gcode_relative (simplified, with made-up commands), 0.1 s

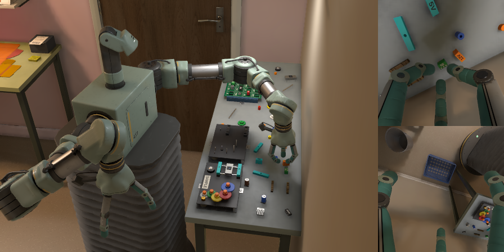R 285 -444 320, 0 0 -100, 0 100 0, 142, tips 0 -82 147, 71 41 147, -71 41 147. L 588 191 72, 6 9 -99, -20 98 7, 23, tips 0 20 147, 17 -10 146, -17 -10 146. Base. Camera 788 -1107 1164, -33 74 -59, 92 38 -4

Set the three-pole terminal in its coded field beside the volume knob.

T2 G91 G1 X0.9 Y0.3 Z-1.1 A-0.4 B0.2 C-4.6 S23.4
